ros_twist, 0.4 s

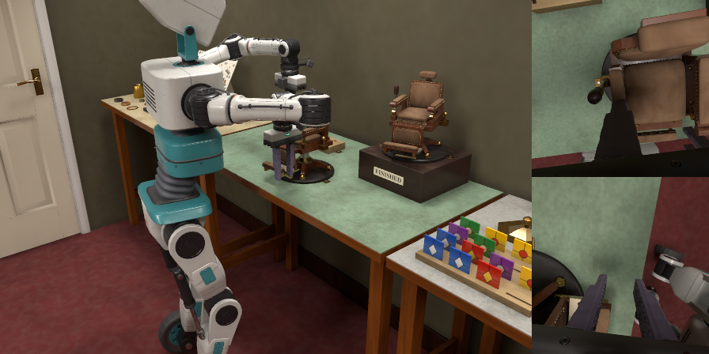R 324 -150 66, 0 0 -100, -98 -21 0, 40. L 446 35 198, 1 0 -100, 22 -98 1, 0. Base. Camera -349 -1596 753, 35 85 -40, 92 -40 -4

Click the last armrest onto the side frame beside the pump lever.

right_twist: {linear: {x: 0.025, y: -0.106, z: 0.059}, angular: {x: 0.00, y: 0.00, z: 0.00}}
right_gripper: {position: 0.040}
left_twist: {linear: {x: 0.002, y: 0.000, z: 0.083}, angular: {x: 0.00, y: 0.00, z: 0.00}}
left_gripper: {position: 0.000}
cmd_vel: {linear: {x: 0.000, y: 0.000}, angular: {z: 0.000}}
